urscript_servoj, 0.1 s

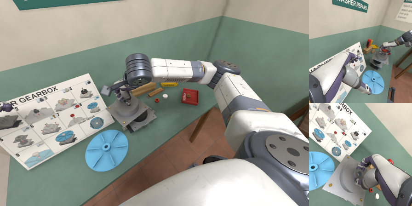R joints 77 42 -71 125 56 -86 61, 493 -89 218, 0 0 -100, 95 30 0, 25, tips 15 26 124, 25 66 126, 7 67 125, -10 42 56, -22 42 51. L joints 48 71 -28 99 127 -73 7, 479 279 328, -32 -66 -68, -87 49 -7, 96, tips 15 12 123, 21 -106 124, 4 -106 125, -13 -107 122, -28 -104 102. Torso joints 690. Base. Head -28 48. Camera 120 -37 599, 59 -31 -74, -47 -88 0
servoj([1.3506, 0.7328, -1.2431, 2.1778, 0.9691, -1.5032, 1.0599]) # right
rq_move(188) # right
set_thumb([0.015, 0.026, 0.124]) # right
set_index([0.025, 0.066, 0.126]) # right
set_middle([0.007, 0.067, 0.125]) # right
set_ring([-0.010, 0.042, 0.056]) # right
set_little([-0.022, 0.042, 0.051]) # right
servoj([0.8310, 1.2473, -0.4912, 1.7271, 2.2161, -1.2808, 0.1179]) # left
rq_move(0) # left
set_thumb([0.015, 0.012, 0.123]) # left
set_index([0.021, -0.106, 0.124]) # left
set_middle([0.004, -0.106, 0.125]) # left
set_ring([-0.013, -0.107, 0.122]) # left
set_little([-0.028, -0.104, 0.102]) # left
set_torso([0.690])
set_base([0.000, 0.000, 0.0000])
set_head([-0.4893, 0.8398])

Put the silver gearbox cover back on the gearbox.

servoj([1.3424, 0.8293, -1.2501, 2.1628, 0.9567, -1.4773, 1.0749]) # right
rq_move(228) # right
set_thumb([0.017, 0.049, 0.117]) # right
set_index([0.023, 0.054, 0.121]) # right
set_middle([0.006, 0.057, 0.121]) # right
set_little([-0.021, 0.042, 0.050]) # right
servoj([0.8312, 1.2485, -0.4904, 1.7273, 2.2172, -1.2820, 0.1177]) # left
set_head([-0.4875, 0.8396])
